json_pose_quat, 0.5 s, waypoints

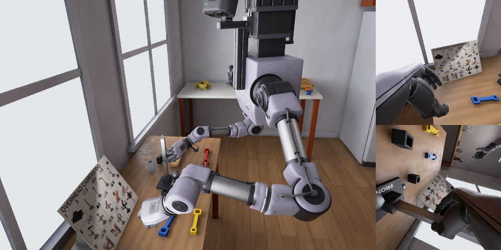R 441 -260 168, 87 -22 -44, 24 97 -2, 14, tips 15 32 124, 22 61 125, 5 61 125, -12 43 56, -28 40 50. L 460 350 298, -8 -46 -88, -98 18 0, 45, tips 15 -17 125, 23 -77 125, 5 -77 125, -11 -40 66, -27 -38 60. Base. Camera 393 1040 897, -6 -92 -38, -100 8 -5
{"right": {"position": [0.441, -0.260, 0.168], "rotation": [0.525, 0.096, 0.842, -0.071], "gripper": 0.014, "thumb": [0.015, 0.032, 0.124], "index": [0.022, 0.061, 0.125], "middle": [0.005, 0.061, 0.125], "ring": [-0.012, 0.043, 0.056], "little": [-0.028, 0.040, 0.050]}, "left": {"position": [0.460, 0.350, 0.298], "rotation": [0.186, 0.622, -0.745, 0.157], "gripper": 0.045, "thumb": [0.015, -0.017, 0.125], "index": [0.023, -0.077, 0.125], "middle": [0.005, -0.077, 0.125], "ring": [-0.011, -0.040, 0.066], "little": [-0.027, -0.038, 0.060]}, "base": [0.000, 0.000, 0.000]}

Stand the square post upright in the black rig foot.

{"right": {"position": [0.441, -0.260, 0.157], "gripper": 0.000, "thumb": [0.018, 0.065, 0.109], "index": [0.021, 0.043, 0.118], "middle": [0.005, 0.044, 0.116]}, "left": {"position": [0.460, 0.351, 0.298], "index": [0.023, -0.076, 0.125], "middle": [0.005, -0.078, 0.125], "little": [-0.027, -0.037, 0.059]}}
